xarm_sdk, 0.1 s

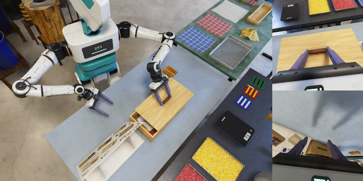R 425 -76 79, 47 53 -71, -74 67 0, 90. L 584 273 169, 55 16 -82, 29 -96 0, 80. Base. Camera 998 -220 1211, -46 28 -84, 48 88 4
right.set_servo_cartesian([424.7, -76.2, 79.2, 179.9, 44.9, -132.1])
right.set_gripper_position(595)
left.set_servo_cartesian([584.0, 273.3, 169.0, 179.9, -34.8, 16.9])
left.set_gripper_position(530)
base.move(0.0, 0.0, 0.0)

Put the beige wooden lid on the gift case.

right.set_servo_cartesian([424.4, -76.4, 79.5, 179.9, 45.0, -132.1])
left.set_servo_cartesian([589.8, 246.3, 167.0, 179.8, -35.0, 16.7])
left.set_gripper_position(470)
